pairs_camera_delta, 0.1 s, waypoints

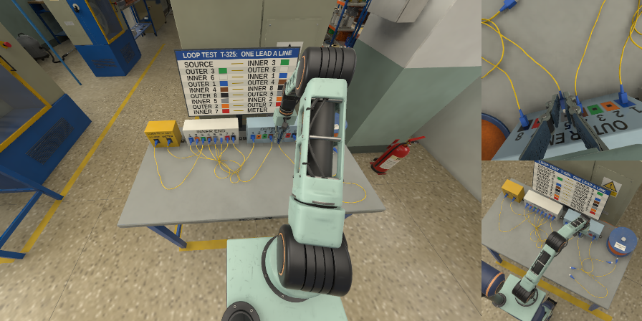R 208 -116 884, 0 60 80, -100 6 -4, 12. Base. Camera 701, 0 -61 -79

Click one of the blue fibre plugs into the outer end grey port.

position x=+0 y=-1 z=+1 rotation rx=+0.3 ry=+0.0 rz=+0.1 grip=-12 | base forward=+0 left=-1 turn_left=+0.0
